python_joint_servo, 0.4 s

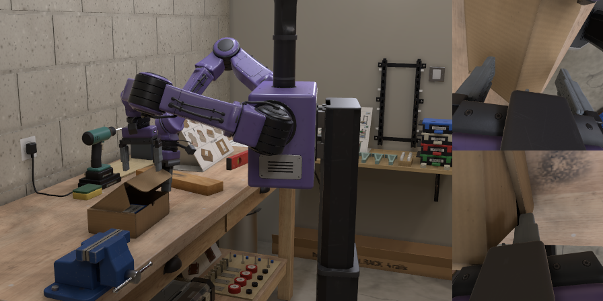R joints 132 35 31 120 -53 -47 78, 434 -157 967, 4 16 -99, -16 -97 -16, 0. L joints 109 11 74 86 -39 -97 5, 471 -31 1068, -4 0 -100, -100 8 4, 94. Torso joints 824. Base. Camera -48 1581 1487, 16 -96 -22, -99 -16 0
right.servo_j([2.301, 0.604, 0.540, 2.086, -0.930, -0.814, 1.357])
right.gripper.move(0.000)
left.servo_j([1.899, 0.189, 1.295, 1.503, -0.674, -1.688, 0.096])
left.gripper.move(0.094)
torso.move(0.824)
base.move(0.000, 0.000, 0.000)

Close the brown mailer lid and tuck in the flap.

right.servo_j([2.282, 0.600, 0.540, 2.076, -0.929, -0.813, 1.349])
left.servo_j([1.825, 0.145, 1.276, 1.465, -0.767, -1.631, 0.001])
